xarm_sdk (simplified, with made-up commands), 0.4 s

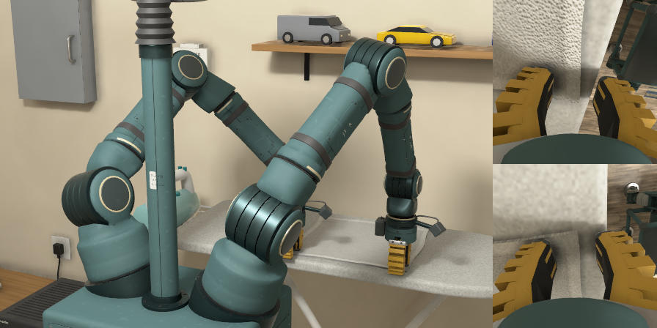R 482 -329 894, 1 0 -100, -100 -4 -1, 38. L 472 -66 894, 0 1 -100, -100 -4 0, 38. Camera -1028 -663 1521, 87 42 -25, 43 -90 -1
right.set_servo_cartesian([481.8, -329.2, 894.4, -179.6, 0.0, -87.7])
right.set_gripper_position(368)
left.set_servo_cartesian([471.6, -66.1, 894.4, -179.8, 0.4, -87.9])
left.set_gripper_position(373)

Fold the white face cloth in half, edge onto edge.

right.set_servo_cartesian([480.9, -328.7, 892.4, -180.0, 0.3, -87.7])
right.set_gripper_position(0)
left.set_servo_cartesian([471.6, -66.1, 892.4, -180.0, -0.1, -87.9])
left.set_gripper_position(0)
